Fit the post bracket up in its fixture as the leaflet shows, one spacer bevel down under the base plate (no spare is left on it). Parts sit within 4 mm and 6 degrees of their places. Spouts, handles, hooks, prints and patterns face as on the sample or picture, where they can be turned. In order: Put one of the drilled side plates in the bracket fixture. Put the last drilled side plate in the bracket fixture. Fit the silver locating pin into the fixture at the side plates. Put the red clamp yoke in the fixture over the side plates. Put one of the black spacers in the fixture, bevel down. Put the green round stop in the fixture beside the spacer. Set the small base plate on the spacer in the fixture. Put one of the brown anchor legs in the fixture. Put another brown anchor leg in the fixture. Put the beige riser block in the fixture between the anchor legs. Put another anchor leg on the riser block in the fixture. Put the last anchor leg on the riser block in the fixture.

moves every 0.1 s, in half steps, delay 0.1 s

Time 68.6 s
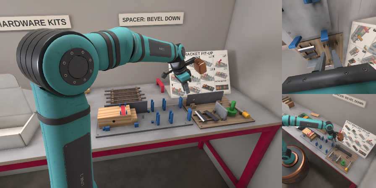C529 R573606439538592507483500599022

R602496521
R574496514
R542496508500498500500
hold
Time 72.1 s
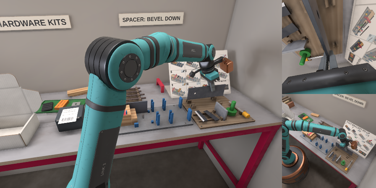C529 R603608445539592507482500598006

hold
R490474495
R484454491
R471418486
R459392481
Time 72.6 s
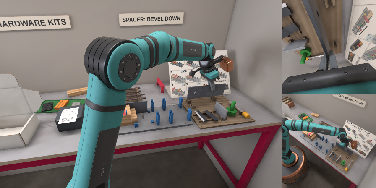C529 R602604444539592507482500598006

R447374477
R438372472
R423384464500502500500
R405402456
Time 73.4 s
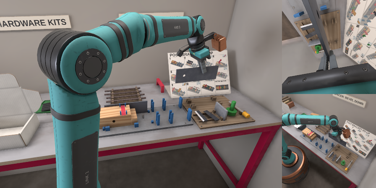C529 R577575433539592507483500599006

R366492440
R366494440
R366494440
R366494440
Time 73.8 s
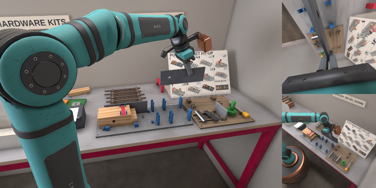C529 R553575422539592507483500599006

R366494440
R366496440
R366496440
R366496440
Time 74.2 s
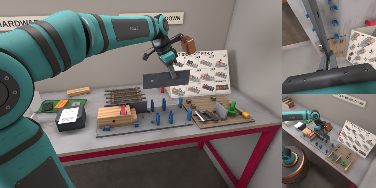C529 R532575413540592507483500599006

R366494440
R367496442
R369506440500502503500
R374522443
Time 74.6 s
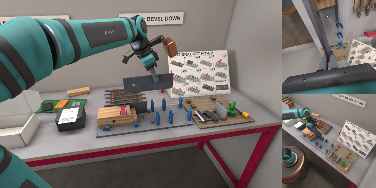C529 R514575405540592507483500599006

R391550450
R413578460
R442598474
R465604485
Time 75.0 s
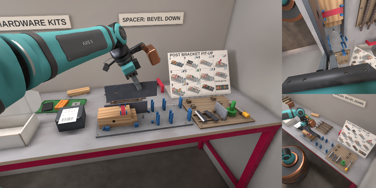C529 R497584397540592507484500599006

R483588493
R492564497
R495534497
hold
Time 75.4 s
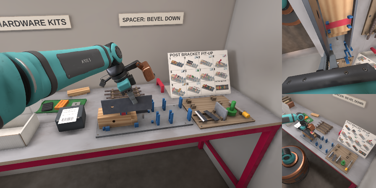C529 R494598396539592507484500599006

R497498497
hold
hold
R499508499
R499524499
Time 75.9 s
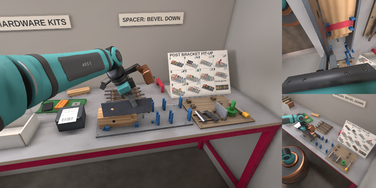C529 R494600396539592507484500599006

R499544499
R497554500
R497554500
R496550501
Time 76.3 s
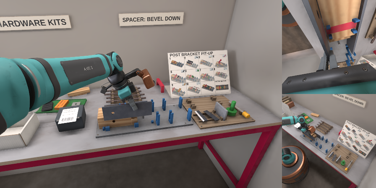C529 R495607396539592507484500599006

R497544500
R497538500
R497532500
R497526497
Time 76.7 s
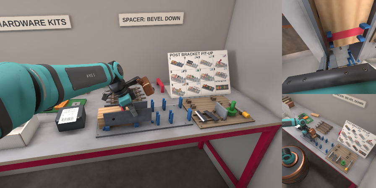C529 R494615397539592507484500599006

hold
R499506499
R499498499499500501500
hold
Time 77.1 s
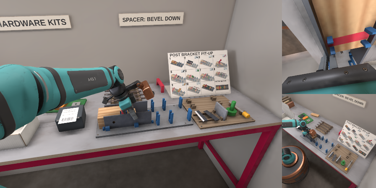C529 R494618397538592507484500599006

hold
R499498499500500500510
R499498499500500500507
hold
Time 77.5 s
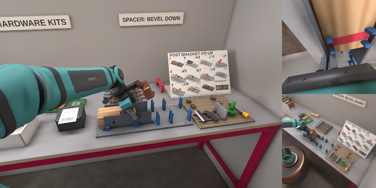C529 R494618397538592506484500599015

hold
hold
hold
R496480498
R493460498
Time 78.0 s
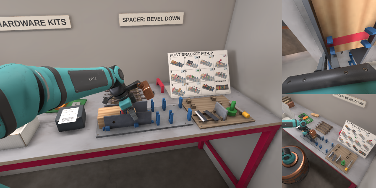C529 R494618397538592506484500599013

R496434498501496499500
R506424497501490499500
R530436500501484499500
R559458503501478499500
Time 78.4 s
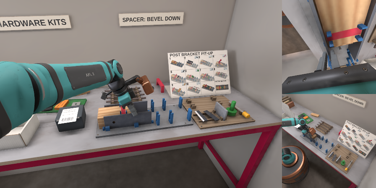C529 R495608397538592509479500598013

R593478505501470499500
R618490510503464497524
R634496509503460497500
R641498511504458496500
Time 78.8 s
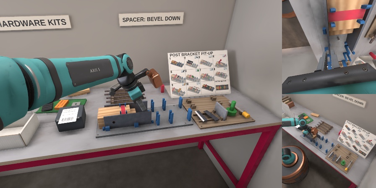C529 R509605398537592515465499594023

R645498510503458495500
R645498510503456495500
R645498510503456495500
R644498508504456496500
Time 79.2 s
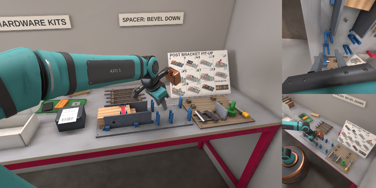C529 R534605400532591526441498581037

R644498508504458496500
R643498509504458496500
R643496509504458496500
R643498509503458497500
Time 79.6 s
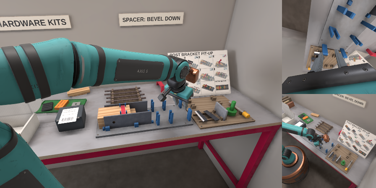C529 R557605402526590535424497564037

R641498508503458497500
R641498508503458497500
R638500508504456496500
R638500508504456496500
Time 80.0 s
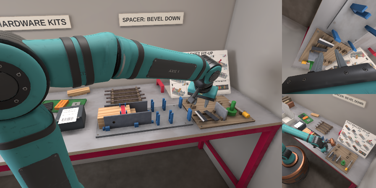C529 R580605404518589542411497545037

R638506508504456496500
R638512508503458497500
R638520508503458497500
R636528508503458497500
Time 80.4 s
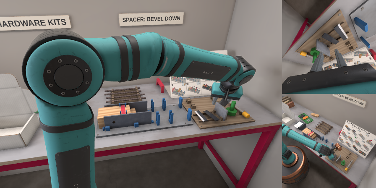C529 R600606405510588546403498524037

R633534507503458497500
R630538507503458497500
R621538507503460497500
R610536506503464497500
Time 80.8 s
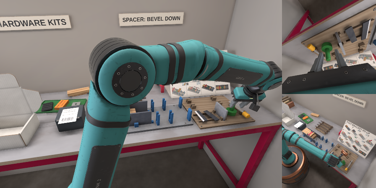C529 R622612406499587549400499501037

R585528505503470497500
R561520505501480499500
R534510502501488499500
hold
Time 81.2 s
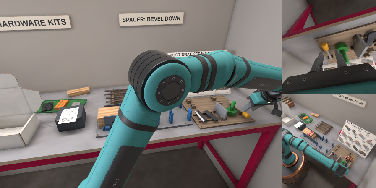C529 R636617407492587549401499485037

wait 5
R496496501
hold
hold
R497510505
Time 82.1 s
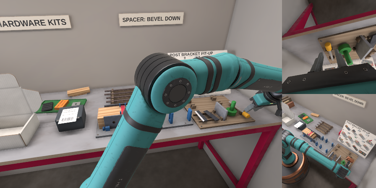C529 R637617407492587549401500483037

R497524508
R495542512
R496548514
R495544512
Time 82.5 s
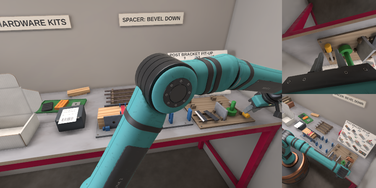C529 R637622408492587549401500483037

R497536508
R497520505
hold
hold
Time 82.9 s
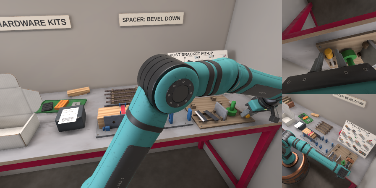C529 R637628410492587549401500483037

hold
R499498499499500499463
hold
hold
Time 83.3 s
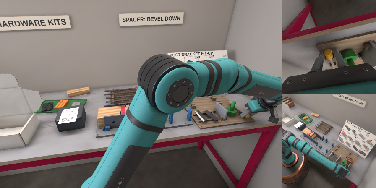C529 R637628410492587549401500484023

hold
R497492500
R497480500
R497466500
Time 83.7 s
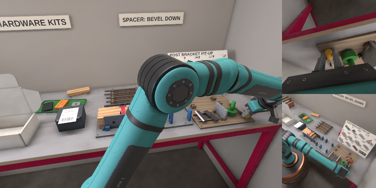C529 R637628410492587549401500484022

R497448500
R497444500
R497450500
R497464500501500501500
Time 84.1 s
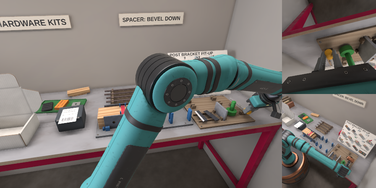C529 R637620410492587548401500483022

hold
hold
hold
hold
R489478497
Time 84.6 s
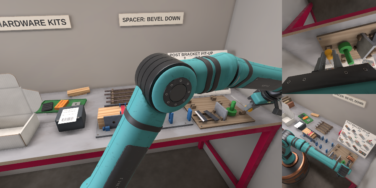C529 R637618410491587549401500483022

R478458493
R453432483
R428416473
R402424462
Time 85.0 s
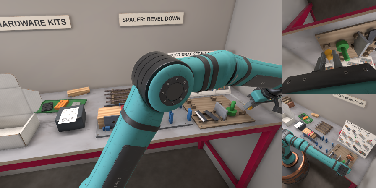C529 R633612408491587549401500483022

R382440455
R370466450
R364484450
R363492448
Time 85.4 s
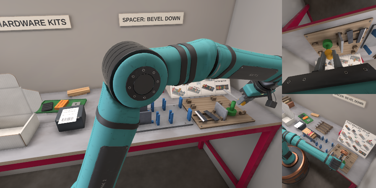C529 R615603401492587549401500483022

R361496447
R361496447
R361496447
R361496447
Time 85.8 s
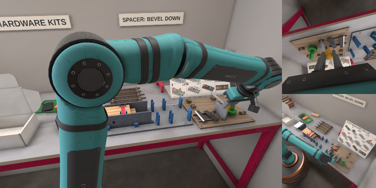C529 R590603392492587549401500484022

R361496447
R361496447
R361498447
R361498447
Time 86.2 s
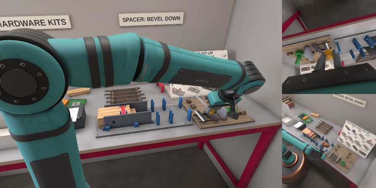C529 R568603384492587549401500483022

R361498447
R361496447
R361496447
R363496446
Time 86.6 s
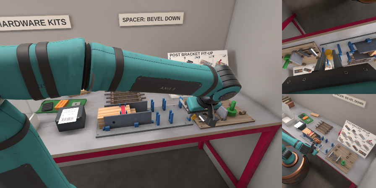C529 R549603376492587549401500483022

R363498446
R363498446
R361500447
R361504447
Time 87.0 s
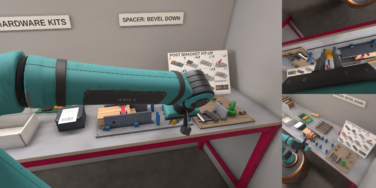C529 R527603368492587549401500483022

R363508446
R364516447
R367524447
R367532447
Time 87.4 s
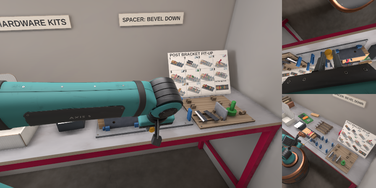C529 R502605358492587549401500484022

R371538449
R376540455
R390544467
R415548492
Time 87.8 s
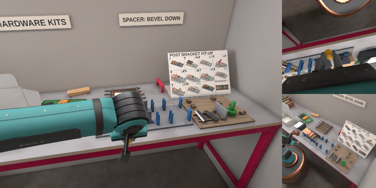C529 R484611352492587549401500484022

R442552517
R469548531
R484538533
R494522527
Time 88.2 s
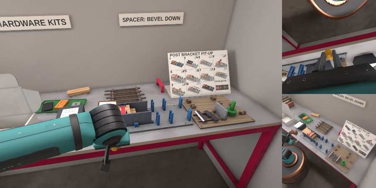C529 R474620354492587548401500483022

hold
R501502507
hold
hold
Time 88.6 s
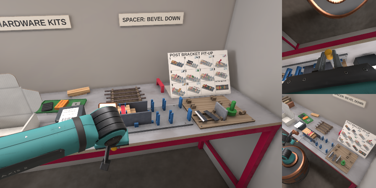C529 R474621356492587549401500483022

hold
hold
R503500500
R506500500
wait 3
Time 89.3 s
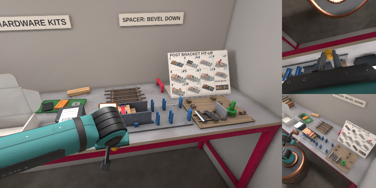C529 R474622356492587549401500483022

hold
R500500508
R498500515
R499500523
R499498525
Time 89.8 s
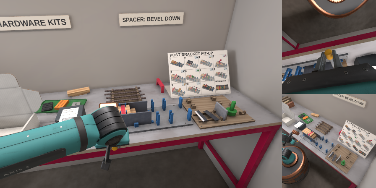C529 R474622357492587549401500483022

R499498525
R497498524
hold
R498500510
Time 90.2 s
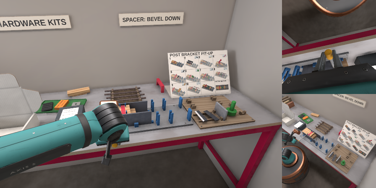C529 R474622361492587549401500483022

hold
hold
hold
hold
